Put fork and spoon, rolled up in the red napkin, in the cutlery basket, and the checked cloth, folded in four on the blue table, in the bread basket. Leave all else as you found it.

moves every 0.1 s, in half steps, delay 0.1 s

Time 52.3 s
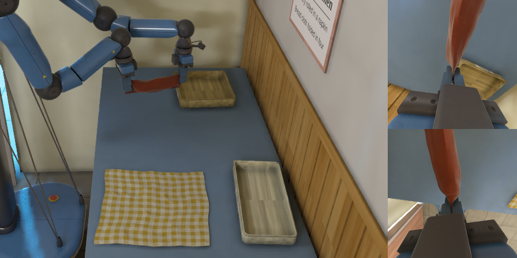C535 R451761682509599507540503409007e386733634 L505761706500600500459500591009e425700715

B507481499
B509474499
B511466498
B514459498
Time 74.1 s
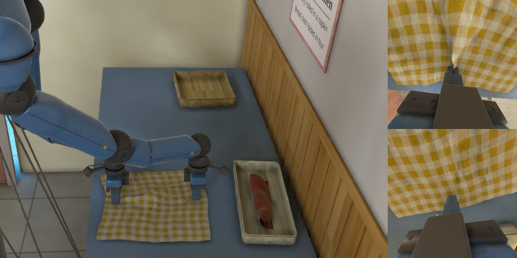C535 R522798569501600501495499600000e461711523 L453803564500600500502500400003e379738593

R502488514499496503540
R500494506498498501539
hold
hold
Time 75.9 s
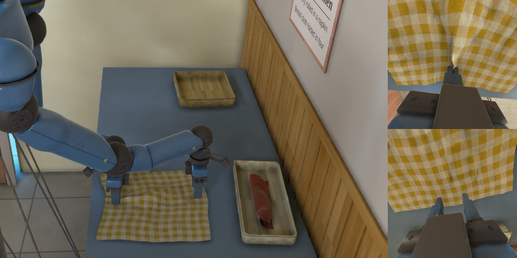C535 R522794572500600500491500600048e460724524 L453803564500600500502500400003e379750593

hold
R503512501
R504524500
R504534500501498502500
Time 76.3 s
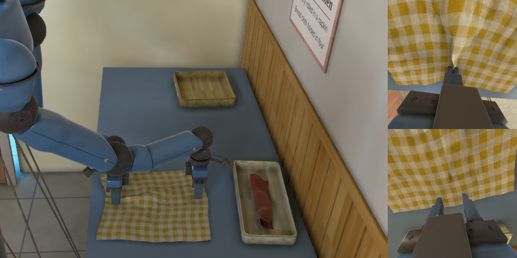C535 R523796572500600500491500600048e460724524 L453803564500600500502500400003e379750593

R504538500
R504528500
R500516500
R500506500
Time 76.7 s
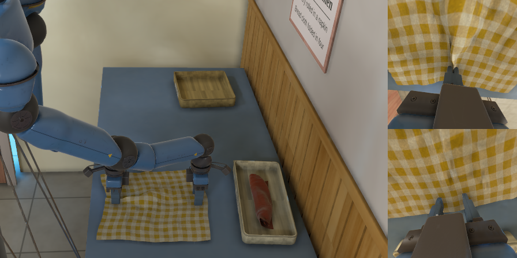C535 R523803572499600500490500600048e464720526 L453803564500600500502500400003e379750593

hold
hold
hold
R500506500
hold
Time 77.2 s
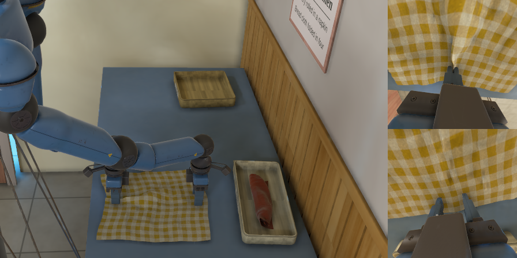C535 R523803572499600500491500600048e464720526 L453803564500600500502500400003e379750593

R499508498
R497508499500500500490
hold
R495508498501500502490
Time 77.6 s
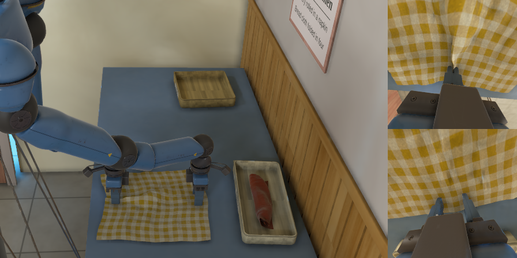C535 R524803572500600500491500600048e464720526 L453803564500600500502500400003e379750593

R493508499501500502490
R493510499500500500490
R491510499500500500490
R490510498499500503490
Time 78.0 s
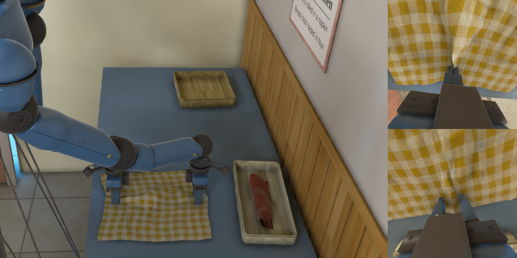C535 R523803573501600500491500600038e463721525 L453803564500600500502500400003e379750593

R490510498499500503490
R492508497501500502490
R490510498501500502490
R490510498499500503490
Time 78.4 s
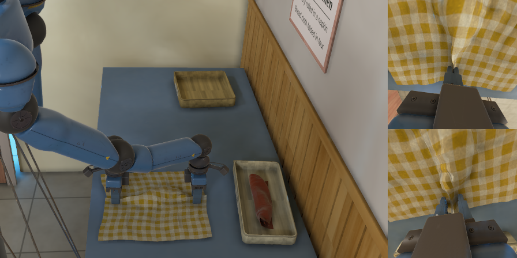C535 R522803572501600500491500600028e462722525 L453803564500600500502500400003e379750593

hold
hold
hold
R495510498501500502490
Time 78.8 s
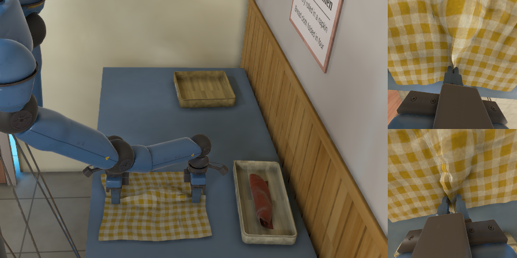C535 R522803572500600500491500600019e461722525 L453803564500600500502500400003e379750593

R495510498501500502491
R497510497499500503494
R497510497499500503495
hold
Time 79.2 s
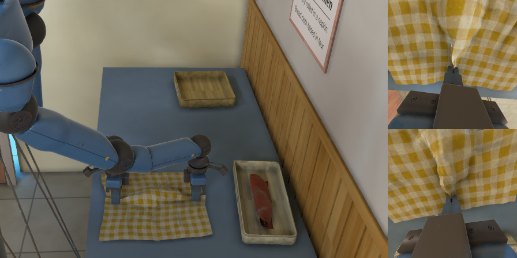C535 R522803572500600500491500600003e461723525 L453803564500600500502500400003e379750593

hold
R497502499 L498494501500498500500
R499494498500498500500 L498486501500494500500
R504476500 L498474501500492500500
R509456501500498500500 L496460502500492500500
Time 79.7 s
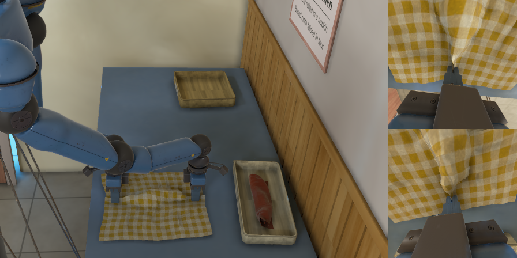C535 R521803572500600500490500600003e461723524 L453802564500600500504500400003e379750593

R512442502 L500444504500492500500
R514432503 L506434510499496498500
R519424503500504500500 L513428516498502490500
R522424502500508500500 L519424520497506482500
